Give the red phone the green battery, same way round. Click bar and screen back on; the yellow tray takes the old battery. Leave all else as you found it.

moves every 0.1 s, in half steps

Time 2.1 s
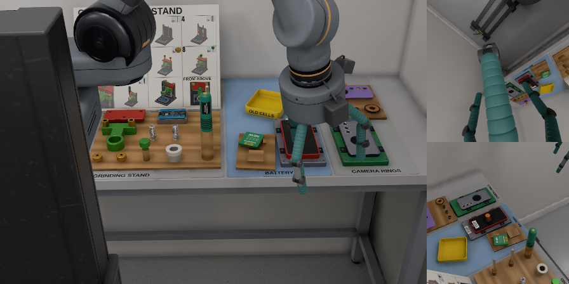C534 R545640440518597517402517507128e499520437

hold
R501500502
R502498508500498500500
R506498519501496497500
R510496533501494495500
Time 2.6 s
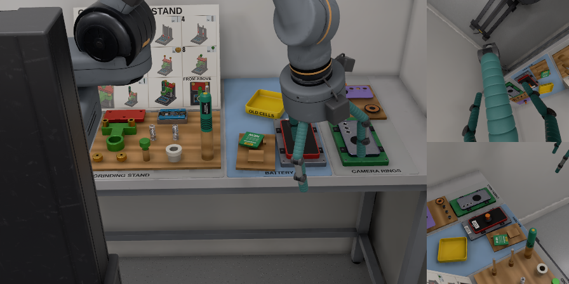C534 R546640442519597518402518506128e499520438

R512494544501492495500e498500533
R516492556502490492500e495502544
R517492569501488490500e494502550
R514490577500484488500e490500554
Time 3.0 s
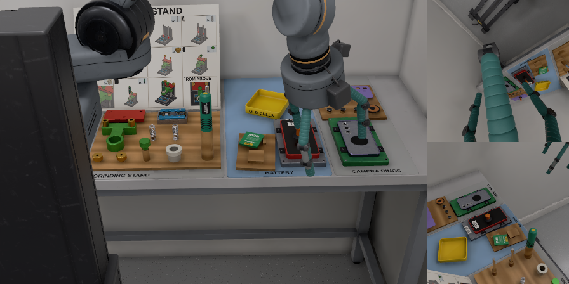C534 R550638454523595521403524499128e498520447

R515486582502484487500e485500557
R512484590504484486500e482500561
R506484595503482485500e475500565
R501482598502480483500e469500566
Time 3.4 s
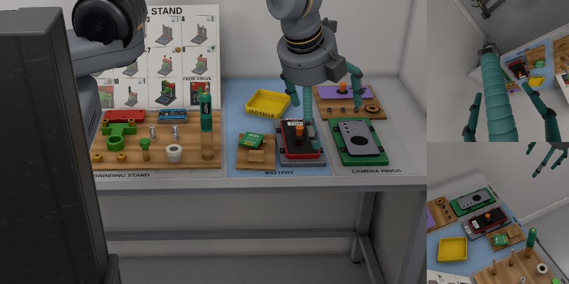C534 R552635473530592526407534486128e495520460

R496480597502480483500e463502565
R492478595501480481500
R487478593499482482500
R481478587499482482500
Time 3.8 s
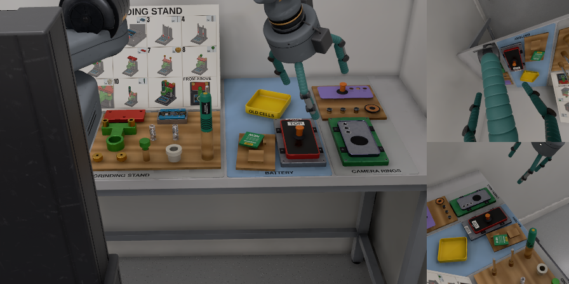C534 R551630495538587531415546473128e486519474

R477480580500482484500e447502549
R475478572500482484500
R473478566500484484500
R473480557498486485500
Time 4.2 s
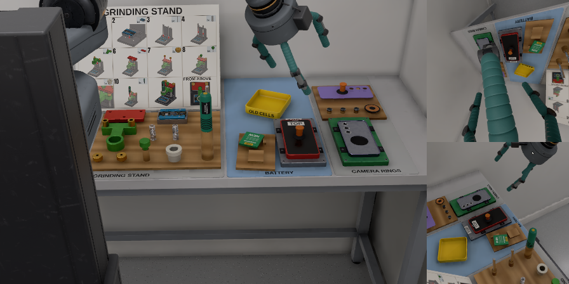C534 R546625511544582536426556462128e475519484

R472482548498488485500
R473484541499488487500
R475486533498490489500
R482488524498492492500
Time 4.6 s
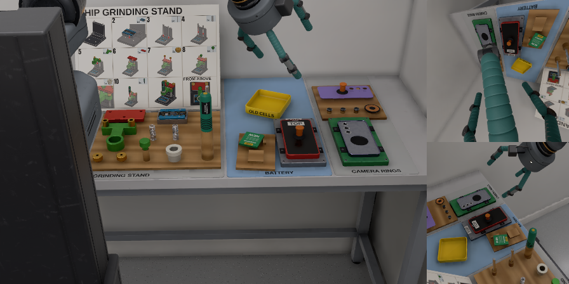C534 R540622520549578539436562455128e465519489

R486490520499494494500
R490494515500496496500
R493496508
hold
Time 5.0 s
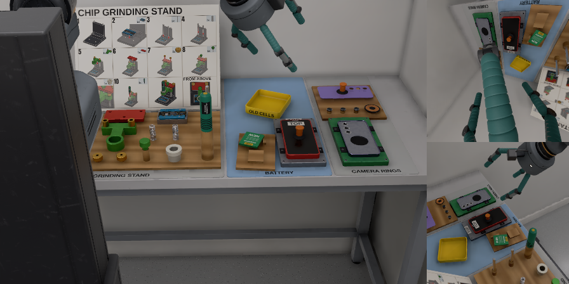C534 R538620524551577540440564453128e461519490

hold
hold
R500502500
R500510500e496514500
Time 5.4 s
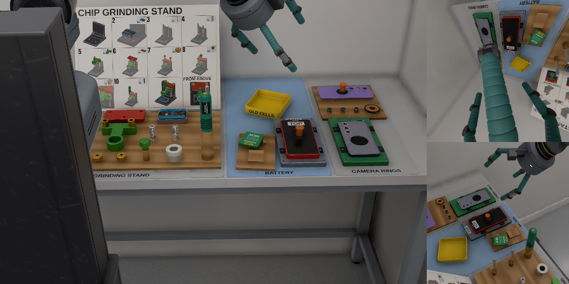C534 R538620524550577540439564453128e461519490

R500522500e496526500
R498534501e498534501
R500544500e503540501
R500542500e503540501
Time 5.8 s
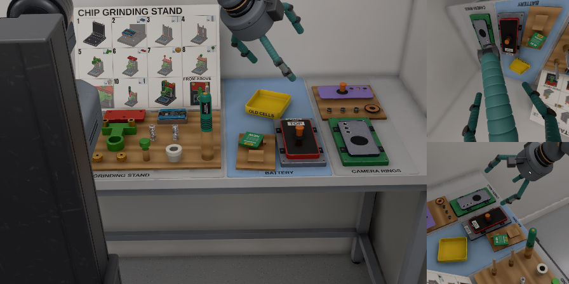C534 R538628524550577540440564453128e461526490

R500538500e500536500
R500538500e500538500
R500538500e498540501
R500536500e500536500
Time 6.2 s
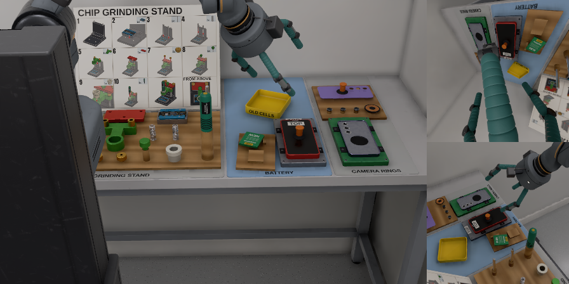C534 R538636524550577540439564453128e461535490

R498532501e500530500
R500532500e500532500
R500536500e499536498
R500542500e500542500
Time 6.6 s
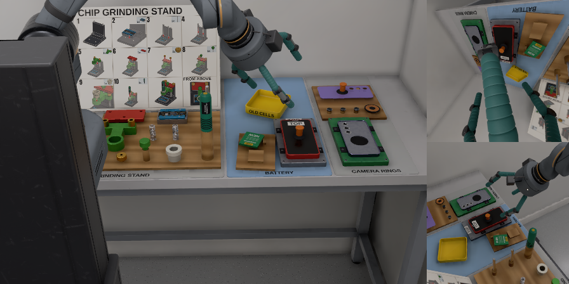C534 R538644524550577540440564453128e461543491

R500540500e500542500
R500536500e499538498
R500540500e500540500
R500546500e500544500
